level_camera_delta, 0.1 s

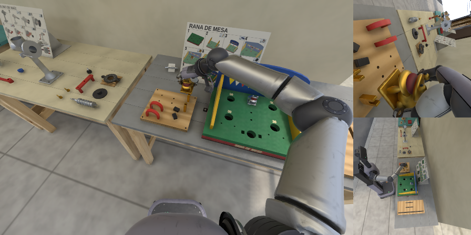R 53 422 487, 11 93 36, -96 0 29, 46, tips 12 12 105, 19 69 105, 5 72 106, -9 36 47. Base. Camera 527, 0 82 58, 100 0 0

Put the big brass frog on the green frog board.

R572484476499500500485t501528493i499486498m499483496r500500500 B500500500
